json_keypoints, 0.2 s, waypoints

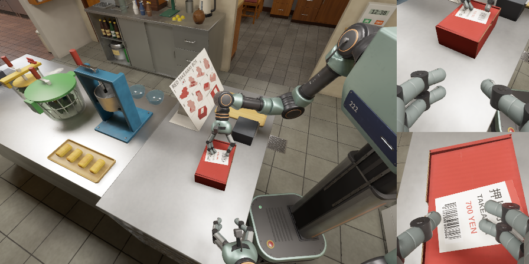R 490 -155 97, 8 60 -79, 91 -37 -19, 47, tips 0 -34 146, 12 33 147, -12 26 145. L 511 157 154, 5 -81 -59, -100 -6 -1, 40, tips 0 30 145, 12 -28 146, -12 -27 147. Base. Camera 610 310 796, -3 -65 -76, -100 7 -1
{"right": {"points": [480.3, -227.5, 192.0, 460.1, -142.7, 103.1, 520.6, -167.6, 90.6], "thumb": [0.0, -34.3, 145.7], "index": [11.5, 32.7, 146.7], "middle": [-11.5, 26.0, 145.1]}, "left": {"points": [504.5, 254.1, 224.7, 481.1, 155.4, 153.9, 540.9, 159.2, 154.3], "thumb": [0.0, 29.6, 145.3], "index": [11.5, -27.5, 146.4], "middle": [-11.5, -27.4, 146.5]}, "base": [0.0, 0.0, 0.000]}

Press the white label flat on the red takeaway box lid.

{"right": {"points": [507.9, -234.1, 192.1, 484.5, -148.0, 103.7, 551.6, -175.6, 90.0], "thumb": [0.0, -34.2, 145.7], "index": [11.5, 33.1, 146.8], "middle": [-11.5, 41.0, 148.1]}, "left": {"points": [505.2, 254.0, 224.4, 481.6, 155.4, 153.6, 541.6, 159.1, 153.9], "index": [11.5, -27.7, 146.4], "middle": [-11.5, -27.2, 146.1]}}
